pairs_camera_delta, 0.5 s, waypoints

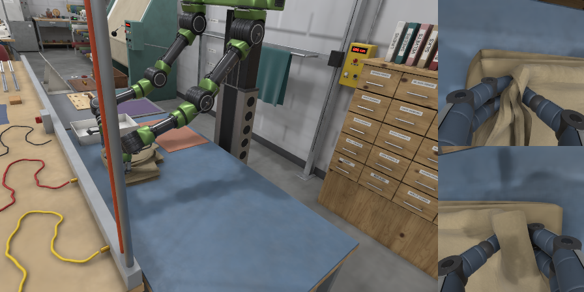R -549 31 1276, 4 97 26, -62 -17 76, 5, tips 0 -14 144, 12 9 145, -12 8 146. L -436 110 1151, -28 75 60, -56 -63 54, 6, tips 0 16 145, 12 -6 147, -12 -8 146. Base. Camera 737, 8 -88 -47

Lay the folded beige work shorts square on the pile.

R: position x=-5 y=-6 z=+3 rotation rx=+3.2 ry=-0.8 rz=+2.9 grip=+50 thumb thumb_x=+0 thumb_y=-22 thumb_z=+1 index index_x=+0 index_y=+27 index_z=+1 middle middle_x=+0 middle_y=+27 middle_z=+0 | L: position x=+4 y=+0 z=-6 rotation rx=-3.4 ry=+0.9 rz=-2.8 grip=+50 thumb thumb_x=+0 thumb_y=+21 thumb_z=+1 index index_x=+0 index_y=-30 index_z=-1 middle middle_x=+0 middle_y=-27 middle_z=+0 | base forward=+0 left=+0 turn_left=+0.0
